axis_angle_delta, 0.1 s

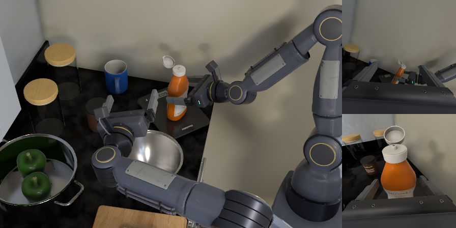R 514 -353 130, 87 -29 -40, -32 -95 0, 105. L 587 -79 332, 6 -100 -4, -95 -7 32, 110. Camera 337 721 1142, 13 -68 -72, -98 -21 3

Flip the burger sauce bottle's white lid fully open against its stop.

right position: -2.4 0.8 1.2; rotation: -0.25 -0.95 -0.17 0.2
left position: 0.0 0.0 0.0
